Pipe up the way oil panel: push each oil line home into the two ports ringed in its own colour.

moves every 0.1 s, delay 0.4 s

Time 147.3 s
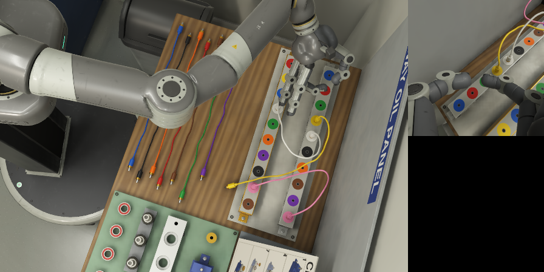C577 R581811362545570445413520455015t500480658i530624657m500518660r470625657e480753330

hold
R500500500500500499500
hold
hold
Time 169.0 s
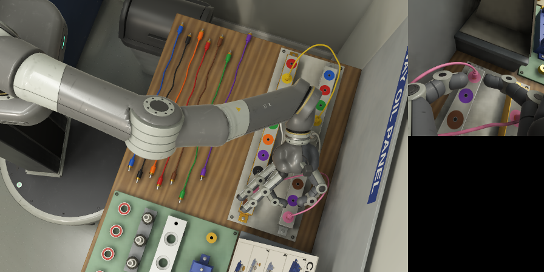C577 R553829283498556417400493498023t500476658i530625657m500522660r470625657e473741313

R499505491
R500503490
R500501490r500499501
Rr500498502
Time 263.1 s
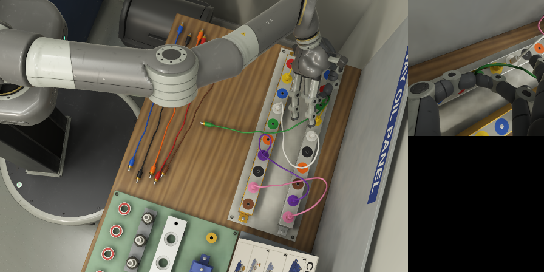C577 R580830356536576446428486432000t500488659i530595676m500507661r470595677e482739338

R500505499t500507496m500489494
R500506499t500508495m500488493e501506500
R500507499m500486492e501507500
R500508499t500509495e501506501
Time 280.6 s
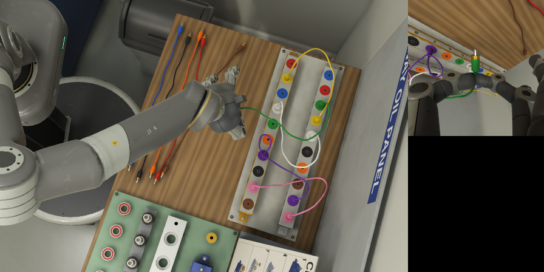C577 R520807341541588525467489594000t500488657i530594676m500507661r470594676e419698278

R535513502504496483500e509551482
R533518502503496485500e509559483
R528522502502496487500e506565485
R519524501502498491500
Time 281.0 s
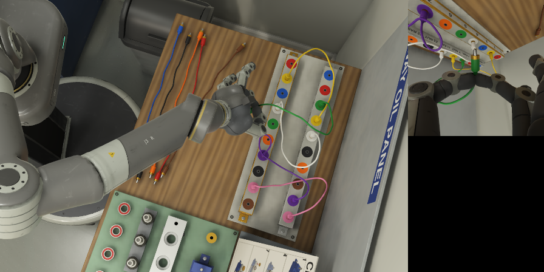C577 R536808342560572535456494589000t500488657i530594676m500506661r470594676e421710273

R511525500502499495500
R505525500501500497500
R502524500t500507496m500487491
R500521499t500506497m500488492
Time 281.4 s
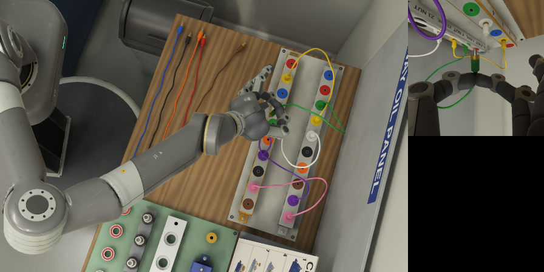C577 R549816344570558541450499587000t500488657i530594676m500506661r470594676e424733267

R499517499t500504498i500499501m500492495r500499501
R499510500i500500501
hold
Rr500501500
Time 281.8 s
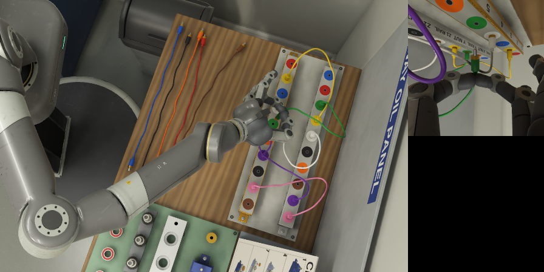C577 R550825343572556542450500586000t500488657i530594676m500507661r470594676e424747266

hold
hold
Ri500500499
hold
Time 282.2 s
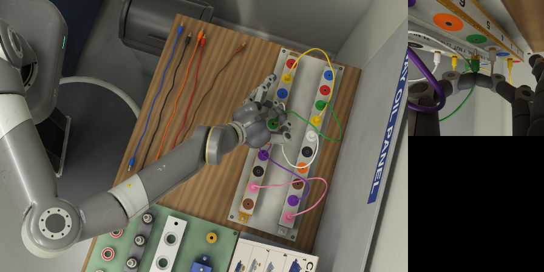C577 R550828343572556542450500587000t500488657i530594677m500507661r470594677e424750266

hold
R500504501i500501500
R500508501
R501509501
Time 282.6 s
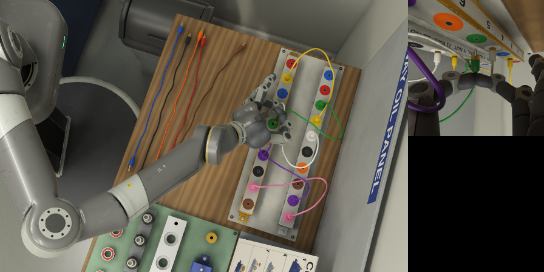C577 R550828343572556542450500587000t500488657i530594677m500507661r470595677e424750266

R501507500
R500506500
R499504500
R498502498
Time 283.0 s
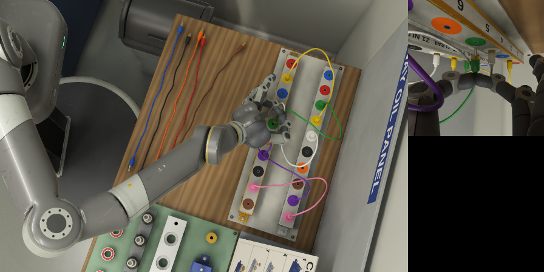C577 R550831344572556542450500587000t500488657i530595676m500507661r470595677e424753266

R496500497m500490494
R495500496t500506497m500489493
R495500495m500488492
R495501495t500507496m500486491
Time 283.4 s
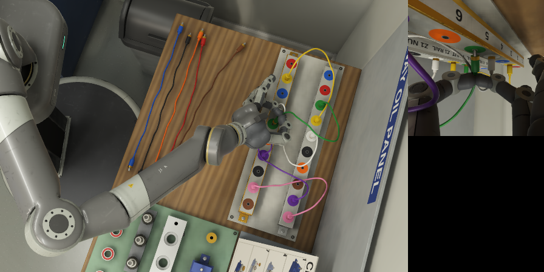C577 R550833344572556542450500587000t500488657i530595676m500507661r470595677e424754266

R494502496t500508495m500485490
R494502496t500507496m500486491
R495502496t500505498i500503498m500490494r500503498
R497503497t500503499i500508496m500494496r500508496
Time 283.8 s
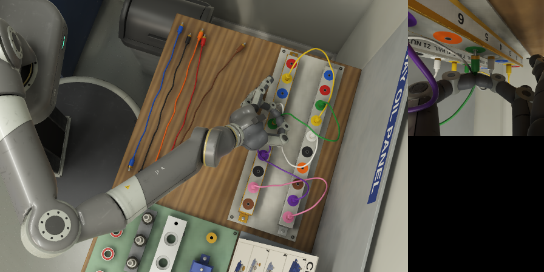C577 R548832342572556541450500587000t500488657i530595676m500507661r470595677e422753265

Ri500511494m500493496r500511494
Ri500510495m500492495r500510494
Rt500504498m500491495
Rt500505498m500490494r500503498
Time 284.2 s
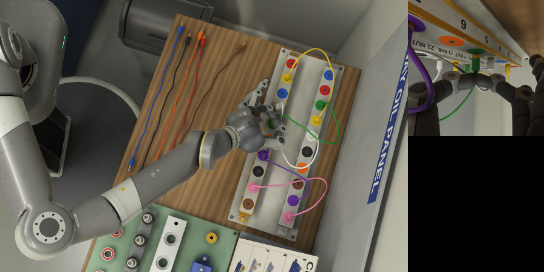C577 R546832341572556541450500587000t500488657i530597675m500507661r470597675e420753264

Rr500501500
R499504500t500506497i500498501m500489493r500499501
R499507500i500497501m500488493r500497502
R500511499i500496502m500487492r500496502
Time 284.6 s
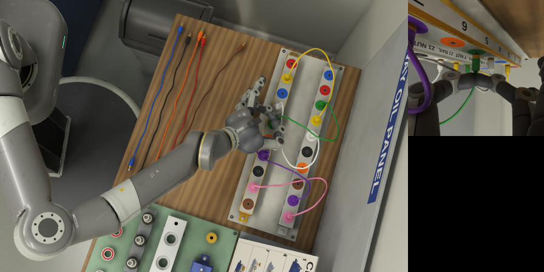C577 R546832341572556541450500587000t500488657i530607670m500507661r470607670e420753264

R500513498t500507497i500496502r500495502
R499513499t500507496i500496502m500486491r500495502
Rt500508496i500496502m500485491r500496502
R499510499i500496502m500484490r500496502
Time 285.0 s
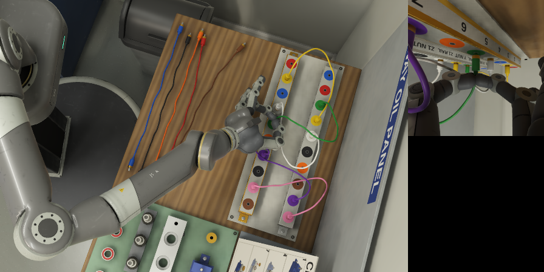C577 R546832341572555542450500587000t500488657i530605671m500507661r470606671e419754264

Ri500496502r500496503
Ri500496502r500496502
R499508499
R499505500
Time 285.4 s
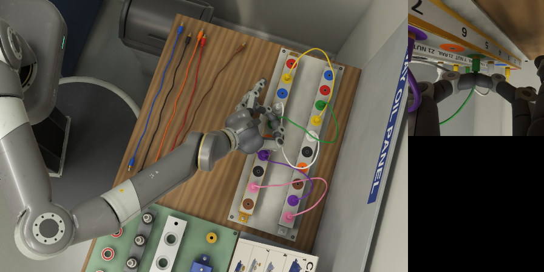C577 R546834341572555542450501586000t500488657i530600673m500507661r470600673e420755265

R500502500t500507496i500501500m500486491r500501500
Rt500502498i500511494m500495495r500512494
Rt500495500i500520488m500506498r500517491
Rt500492501i500521486m500511499r500523485
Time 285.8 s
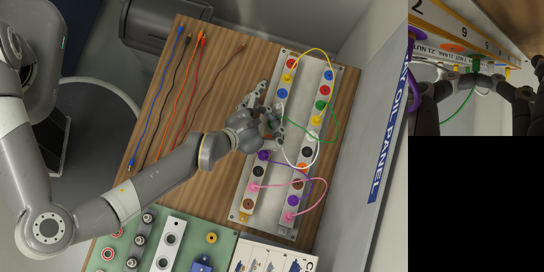C577 R546833341572556541450501587000t500488657i530597675m500507661r470596676e420754265

Rt500492501i500516489m500511500r500517488
Rt500492501i500510492m500509501r500513490
Ri500507495m500503501
Rt500496501
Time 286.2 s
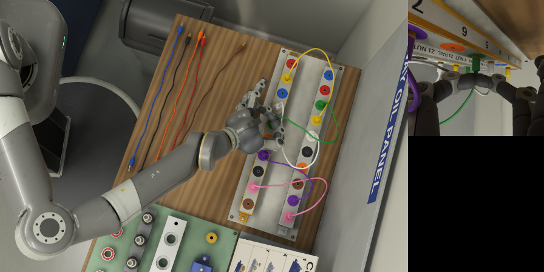C577 R546834341572556541450500587003t500485657i530613666m500511659r470612667e420754265

Rm500499500
Rt500499501
R498497499499500500500
R496491495498500500500t500501500
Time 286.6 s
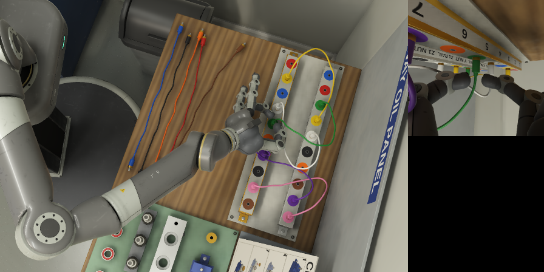C577 R546834341572556541450500587018t500478658i530624657m500519660r470624657e420754265

R494485490496500501500t500502500
R494481485491500502500t500503500
R496477483487500503500
R497473482485500504500
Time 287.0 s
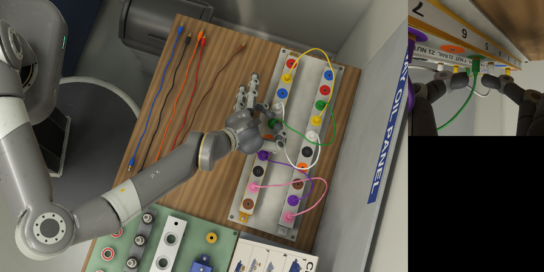C577 R545833340572556541450501587018t500477658i530625657m500518660r470624657e419752264

R496471482484500504500
R496469484483500504500
R496467484484500504500
R497466484486500504500
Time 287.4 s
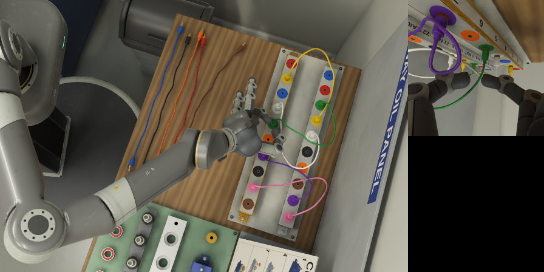C577 R543824333570564531450513586016t500479658i530625657m500518660r470624657e420731266

R497469484489500503500
R498477489492500502500
R499487493495500502500
R500495497
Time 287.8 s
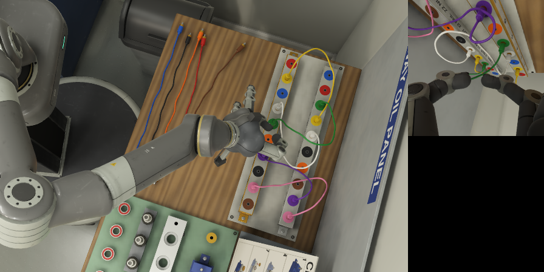C577 R541810325566574515449530580015t500480658i530625657m500518660r470624657e422702277

R501498500500500500500
R500500500
hold
R497501500500499502500
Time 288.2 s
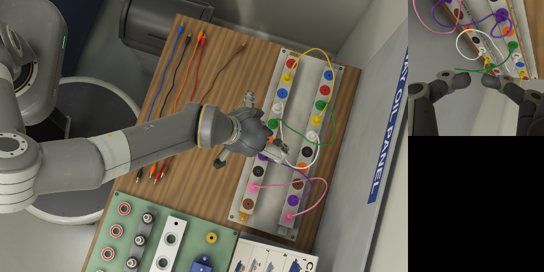C577 R540801320564577507447537577015t500480658i530625657m500518660r470624657e422690285

R491501499499498505500
R486500498498498507500e499483515
R484500498499497508500e493496501
R482501497499496510500e490507488
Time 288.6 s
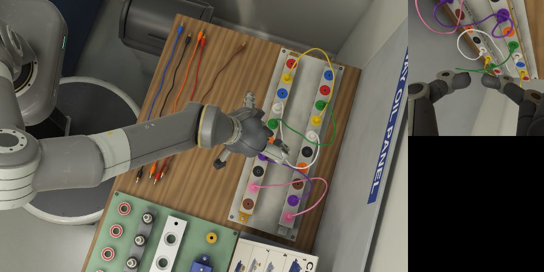C577 R540801320563577507447536577015t500480658i530625657m500518660r470624657e422689286

R480502496499496512500e490511485
R475503497498495514500e491511486
R469505497498494516500
R465510496498494516500
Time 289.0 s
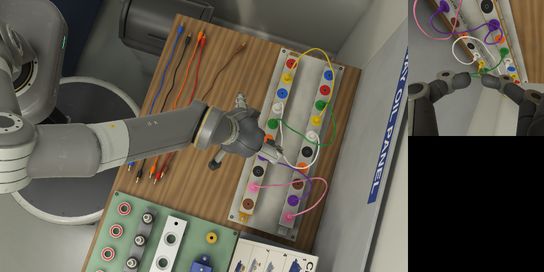C577 R533802320554584508440531574015t500480658i530625657m500518660r470624657e420686287

R463514495498494516500
R461518495498494517500
R459522495498494516500e503508495
R459524495498494515500e504508495
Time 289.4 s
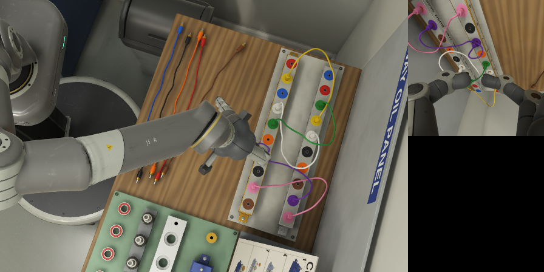C577 R521804318534593509429519568015t500480658i530625657m500518660r470624657e416689283

R460525494497495515500e506508497
R461525495497495515500
R461524495498495515500
R463523495498495514500
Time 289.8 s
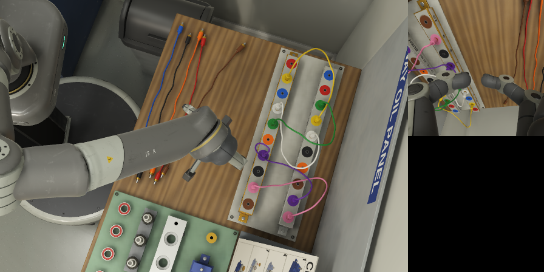C577 R502812316511599509420503560015t500480658i530625657m500518660r470624657e416692281

R467520496498496512500
R476515497498497509500e508508498
R486509498499498505500
R494504499
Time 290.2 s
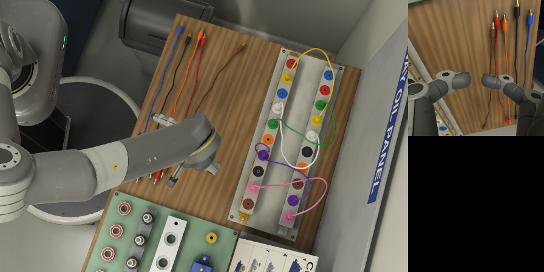C577 R484823314489599506417487554015t500480658i530625657m500518660r470624657e420695280

R498501500500500501500
R500500500
hold
hold
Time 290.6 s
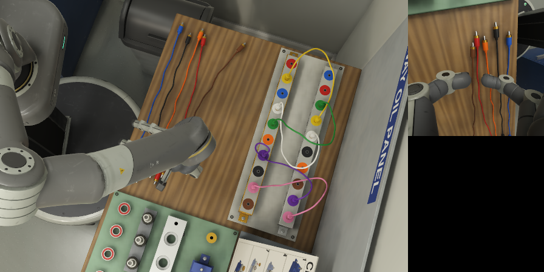C577 R475829313478597504416479551015t500480658i530625657m500518660r470624657e421697279

R505500509t500499500m500501500
R511500519500499500500
R517500529501499499500
R521500535502499499500e523507509
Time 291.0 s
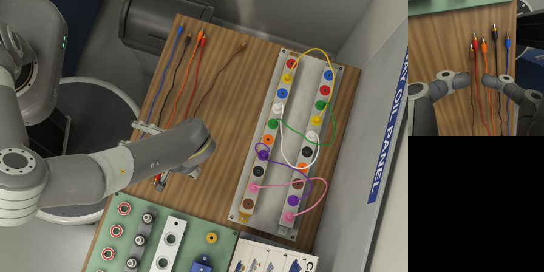C577 R475829313477597504417478551015t500480658i530625657m500518660r470624657e422698280

R522499539502498499500e525509510
R523499540502498499500e527508513
R523500540502498499500e527508514
R523500541503498498500
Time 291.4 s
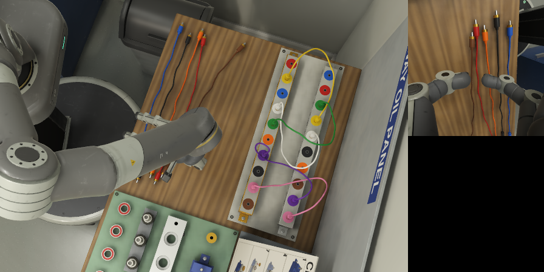C577 R481829322478597505416478550017t500479658i530625657m500519660r470624657e431699283

R523500540
R524500540502499499500
R524500540503498499500e525512518
R523500540503498498500e523513517
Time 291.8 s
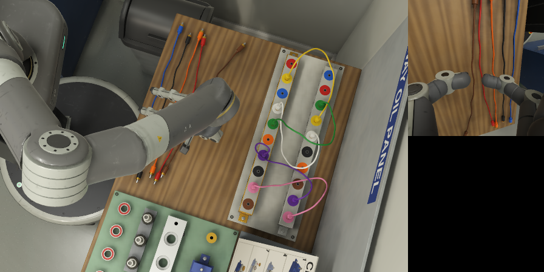C577 R491829340479597507414478546017t500479658i530625657m500519660r470624657e443703290

R523500540502498498500e523512520
R523500540502498498500e523512523
R523500540502499498500e521512523
R523499540502499498500
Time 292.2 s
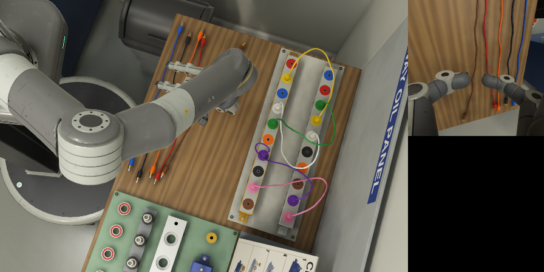C577 R503829361480597510413478543017t500479658i530625657m500519660r470624657e455707299

R523499540503498499500
R523500540503498499500
R522501538502499498500
R520500534502499498500
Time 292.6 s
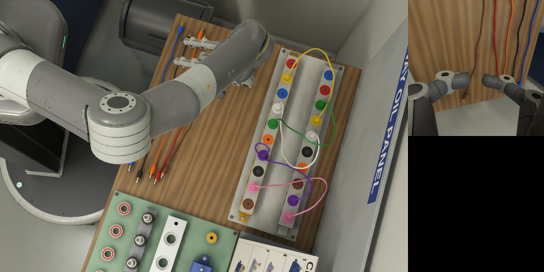C577 R513829376481598512411478541017t500479658i530625657m500519660r470624657e465713310

R515499526e510511517
R510500517501499499500
R505500508
hold
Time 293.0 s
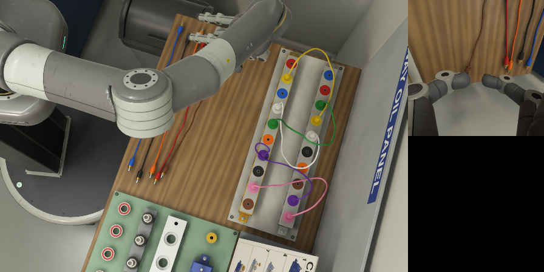C577 R523829394482597515410478538017t500479658i530625657m500519660r470624657e473718322

hold
hold
R497509496
R494519493
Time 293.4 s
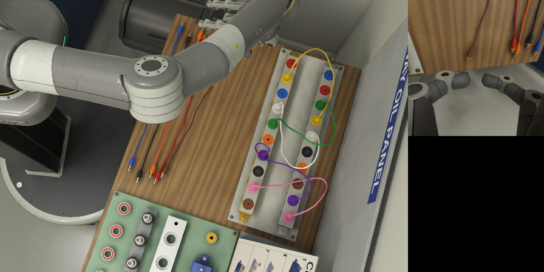C577 R527829400483597516409478536017t500479658i530625657m500519660r470624657e475721326

R491528490
R489532488
R490531490
R493527492500501499500e500514492
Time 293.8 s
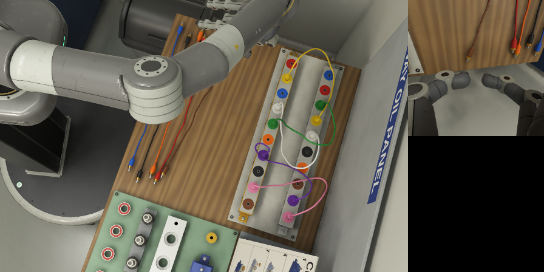C577 R525833399483597516409478536017t500479658i530625657m500519660r470624657e475722324

R496520496
R499514498
R500507500
Rt500504501m500496500
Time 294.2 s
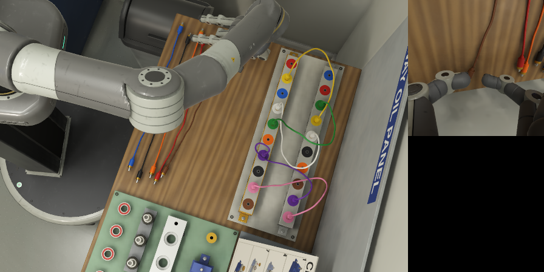C577 R521847395483597516410478537017t500479658i530625657m500519660r470624657e475729321

Rm500495500
Rt500504501m500495500
Rt500504500m500495500
R497504501t500504500m500495500
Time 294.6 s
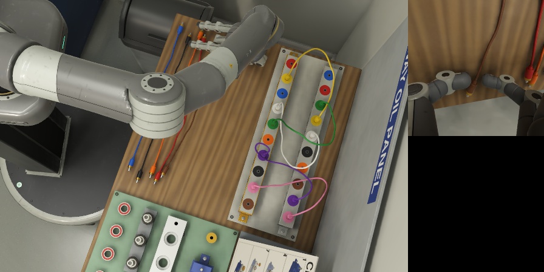C577 R521849394485598516409480537016t500480657i530625657m500519660r470624657e476730321

Rm500495500
Rt500504500m500495500
Rm500495500
Rt500499501m500495500
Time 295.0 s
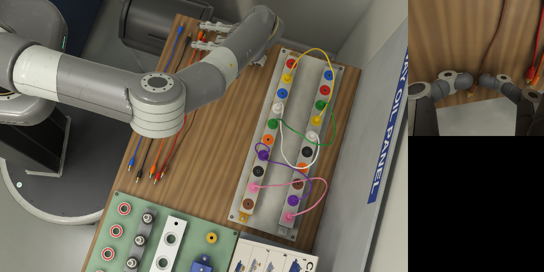C577 R522849394485598516409480537005t500485658i530625657m500512660r470624657e476730321

R498501501t500498500m500494499
R498499501t500502499m500496497
R499496500t500506497i500497503m500492494r500497503
R500491500t500510495i500493506m500487491r500493506
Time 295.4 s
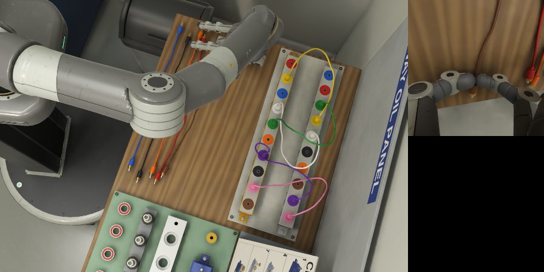C577 R521850394485598516409480537000t500487658i530625657m500508661r470624657e476730321

R500482499t500509496i500492507m500488492r500492507
R501474497500499501500t500505498i500492506m500492495r500492506
R507467488496495500500i500492506m500493496r500492506
R514464477492492499500i500492506m500492495r500492506e495478503
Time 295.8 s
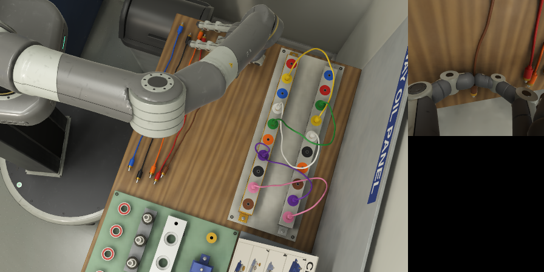C577 R521848394484597516410479537000t500486658i530623658m500507661r470623658e475729321

R517464470490490498500t500506497i500492505m500490494r500492505
R519465466489489498500t500507496i500492505m500489493r500493505
R520465466488489498500t500508496i500496502m500488492r500496502
R519466466487489498500t500509495i500495503m500486491r500496502
